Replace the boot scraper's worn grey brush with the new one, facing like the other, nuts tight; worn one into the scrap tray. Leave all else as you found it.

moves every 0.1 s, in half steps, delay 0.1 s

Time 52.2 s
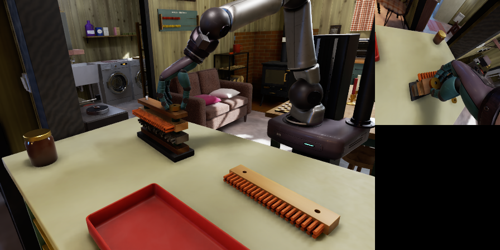C520 R487540412500600500401500510028t515525624i521569625m504567625r487566622l472568609e584465462

R501496502498496501500t504537484i499480493m500491497
R499496503499478503500t505534485i499479493
R499496503498454501500t505533486i499478493m501491497r500497500l500498500
R497498504500430500500t505530488i500479494m501492498
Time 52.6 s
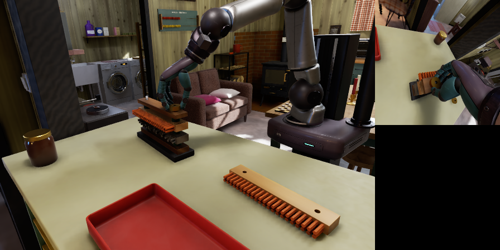C520 R487540412500600500400500503023t515529624i521569625m503565624r487564621l472566609e585465464

R496498502500414500500t503526490i500483495m501493498
R498498501500404500500t502523492i499485496m500494498
R497498499498400501500t501519494i499487497m500495499e456516565
R497498499498396501500t501513496i499490497m500497499
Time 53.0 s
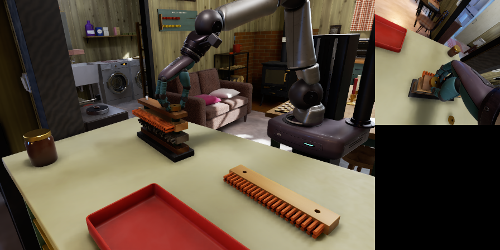C520 R487540412501600501411501455023t516529624i521569626m504565624r487561621l472564609e583465471

R498498501498390501500t500510498i500491498m501498500
R500496500498392501500t500511497i500490497
R500496500498402501500t501514496
R503498501498424501500t501511497i500492498m500498499
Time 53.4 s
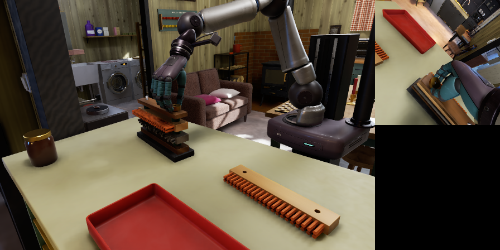C520 R486540411500600501454501411025t515527624i521568625m504565625r487561621l472564609e567473485

R503498501498456501500t501512497i499491498
Rt501513497m500497499
Ri499490498
hold
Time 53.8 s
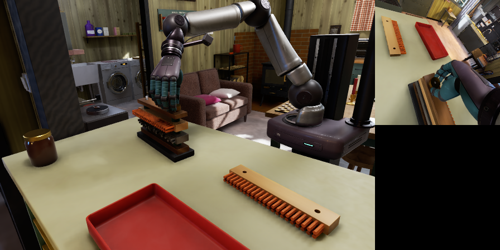C520 R486540411500600500479500402024t516528624i521569625m504565625r487561621l472564609e562477488

hold
R502498495t500508498i500493498m500498499
R498500487t500501500i500499500m500499500
R479500479500502500500t500498500i500502500m500502500r500502500l500502500
R459498469500506500500t500498499i500505500m500505500r500504500l500504500
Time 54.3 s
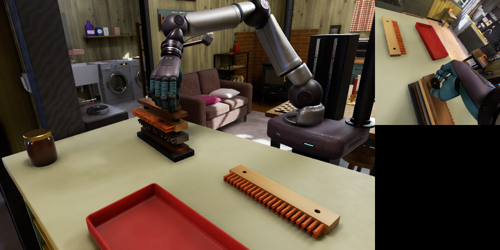C520 R485539410500600500478500402029t516522625i521568625m504565625r487562621l472565609e560478487

R456500454500510500500t500496499i500509500m500510500r500512500l500511500
R472500440500512500500t500497499m500510500r500514500l500513500
R505500440500512500500t501497500e492500470
R532498451500512500500e515486480
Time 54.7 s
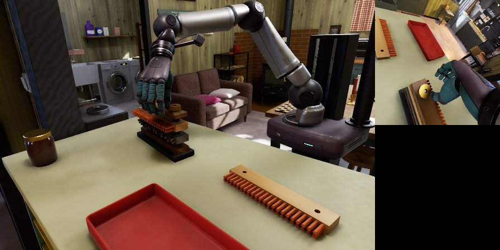C520 R479540402500600500473500404046t513515624i521577626m504576625r487576621l472578609e555480481

R554496479500514500500t502500500e542472495
R561498506500514500500
R548500539500514500500t505496501
R524502559500512500500t503493501
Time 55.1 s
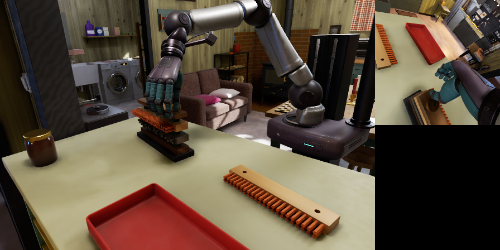C520 R488539400500600500466500406042t516520624i521577626m504577625r487577621l472579609e563475481

R488502563500512500500
R461500552500512500500t498495500
R441500524500514500500
R437500494500512500500t496499500
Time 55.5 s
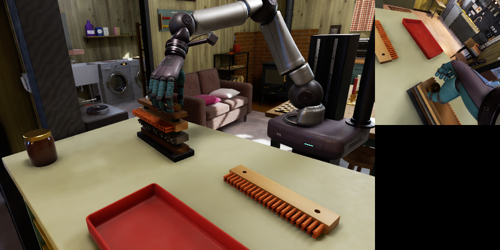C520 R483539409501600499459500409050t518512624i521577626m504577625r487577621l472579609e564475484

R456498463501512502500t496502500
R481498447501512502500t497504500
R516498446501512502500t499504500
R542498458500512500500t501504500
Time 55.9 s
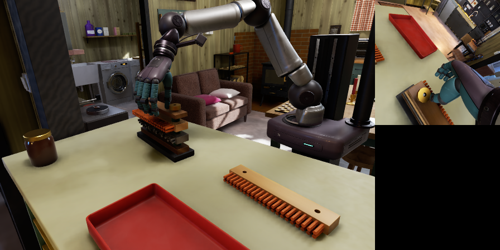C520 R478539402500600500452500412048t511514624i521577626m504577625r487577621l472579609e560476478

R558496486500512500500t504503500
R561498517500512500500
R543500548500514500500t505496501
R516500566500514500500t502494501
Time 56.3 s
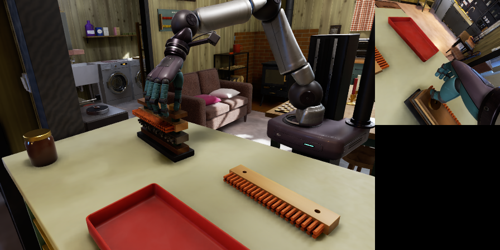C520 R487539401500600500446500416041t517521624i521577626m504577625r487577621l472579609e569471477

R479500563500512500500t500494501
R454500548500512500500t498494500
R440500518500512500500t495497500
R440500486500512500500t494501499
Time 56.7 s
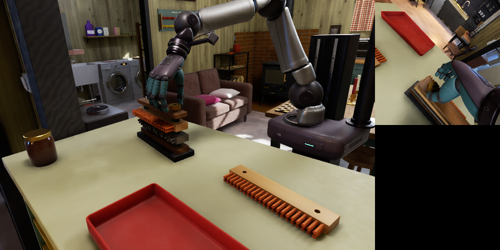C520 R481539410500600500440500420051t518511625i521577626m504577625r487577621l472579609e569471479

R462500458500512500500t495504499
R489500445500512500500t497505499
R524498449501512502500t500505500
R548496466501512502500
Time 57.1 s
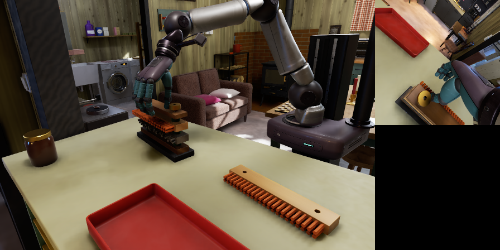C520 R477539402501600500435500424045t510516624i521577626m504577625r487577621l472579609e565473474

R560496496501512502500t504501501
R559498527500512500500t505497501
R535500554500512500500t504494501
R506500568500512500500t501493501e534488519
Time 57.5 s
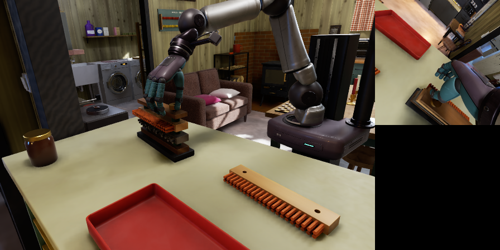C520 R486539403500600500430500429041t517521624i521577626m504577625r487577621l472579609e575468473

R471500560500512500500t499493500
R448502545500512500500t495495500
R439502511500512500500t494500500
R446500479500512500500t495504500
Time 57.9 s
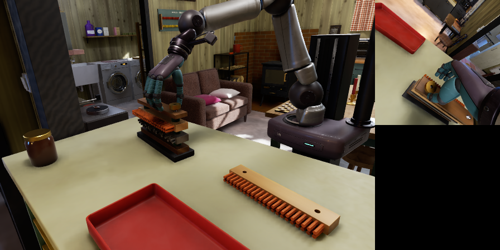C520 R479539411500600500425500434051t516511625i521577626m504577625r487577621l472579609e573469475

R471498454500512500500t497505500
R500498445500512500500t499505499
R531498454500512500500t501505499
R554498474498514501500t504503500
